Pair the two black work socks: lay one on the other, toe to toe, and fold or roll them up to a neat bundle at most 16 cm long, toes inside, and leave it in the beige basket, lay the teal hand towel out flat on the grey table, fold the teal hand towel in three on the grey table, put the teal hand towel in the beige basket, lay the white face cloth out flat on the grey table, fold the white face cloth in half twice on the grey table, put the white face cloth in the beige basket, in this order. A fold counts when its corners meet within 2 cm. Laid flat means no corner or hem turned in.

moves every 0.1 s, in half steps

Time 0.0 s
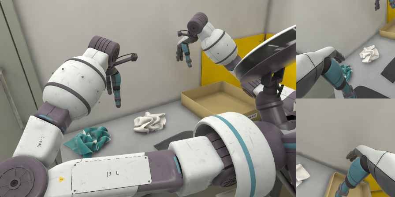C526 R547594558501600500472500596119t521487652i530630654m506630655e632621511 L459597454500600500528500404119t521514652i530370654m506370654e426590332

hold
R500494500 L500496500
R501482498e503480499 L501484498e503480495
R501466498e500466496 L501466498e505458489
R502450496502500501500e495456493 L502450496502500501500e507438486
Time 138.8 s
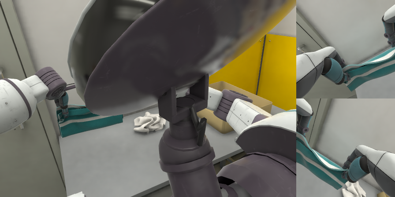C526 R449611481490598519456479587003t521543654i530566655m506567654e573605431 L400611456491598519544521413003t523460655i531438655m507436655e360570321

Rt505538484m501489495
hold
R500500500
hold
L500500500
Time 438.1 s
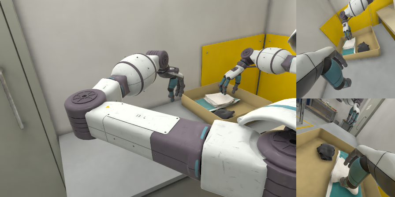C526 R618651566485599495406484470046t521524653i530591655m506591655e686593477 L527624499500600500439500420045t521475653i529409654m506409654e453575382

R469486509501526494500t500504500i500495500m500495500
R458498513501534494500t500503500i500495500m500495500
R451506514502536492500t500503500i500495500m500495500
R452508517502538492500t500503500m500497500e513488495
R450510516502538492500t500504500
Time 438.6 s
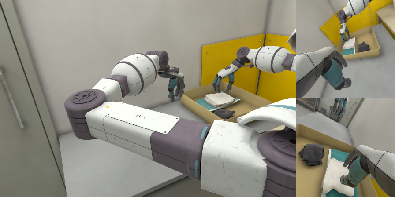C526 R609650569492600499400492497033t522530653i530584655m506584655e689592476 L527624500500600499439500420045t521475653i529409654m506409654e453575382

R452508517502538492500t500502500i500498500m500499500
R450510516501538494500t500507499i500495499m500497499
R452508517501538494500t500501500i500501500m501500500
R459508516501532494500i500502500m500501500
R468506511501524494500
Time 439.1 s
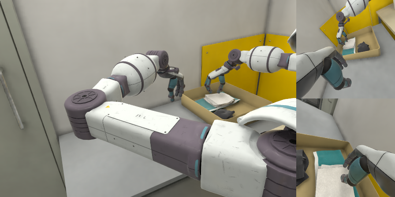C526 R597652574498600500404499529028t522534653i530582654m506583654e687589477 L527624500500600499439500420045t521475653i529409654m506409654e453574382

R481504506499514497500
R493500501500506500500
hold
hold
hold
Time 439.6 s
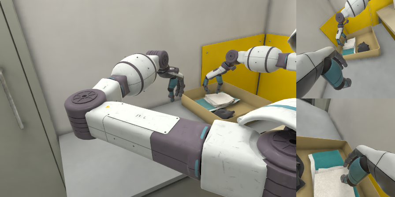C526 R595653574500600500406500535030t522533653i530583654m506583654e686588478 L527624499500600500439500420045t521475653i529409654m506409654e453574382

R500512500
R500522500e497502501
R502528501
R501524503
R502526501
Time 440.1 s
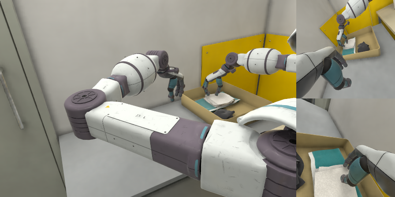C526 R595657574500600500406500535030t522533653i530583654m506583654e685589478 L527624500500600500439500420045t521475653i529409654m506409654e453574382

R500524500
R498516504
R496508507
R496500509
R494500508
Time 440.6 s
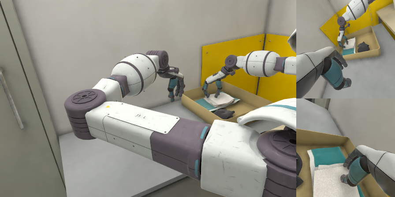C526 R595661576500600500406500535030t522533653i530583654m506583654e683591478 L527624500500600500439500420045t521475653i529409654m506409654e453574382

R494500508
R494500508
R496500509
R495500511
R496500509
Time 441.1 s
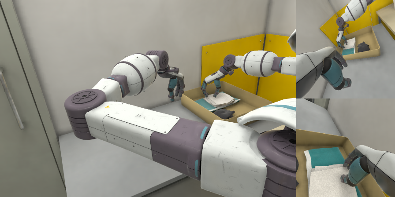C526 R594661578500600500406500535030t522533653i530583654m506583654e680592479 L527624499500600500439500420045t521475653i529409654m506409654e453574382

R494500508
R494500508
R494498508
R496488505
R500474500
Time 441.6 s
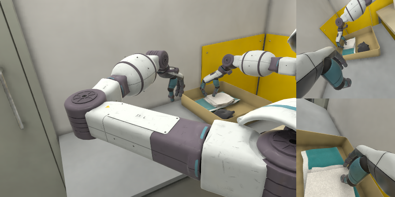C526 R592660580500600500406500535030t522533653i530583654m506583654e677592480 L527624500500600499439500420045t521475653i529409654m506409654e453574382

R504466497
R504464495e513476500
R502468496
R501470498
R499482497
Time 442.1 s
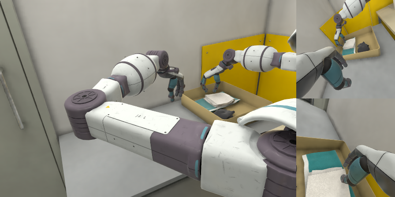C526 R593652579500600500406500535030t522533653i530583654m506583654e679587480 L527624499500600500439500420045t521475653i529409654m506409654e453575382

hold
hold
hold
R505512494
R513522486
R520532483
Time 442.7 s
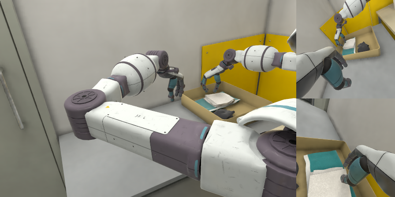C526 R594653577500600500406500535030t522533653i530583654m506583654e681588479 L527624499500600500439500420045t521475653i529409654m506409654e453575382

R519530485
R512530488
R505526494
R504526497
R502520501
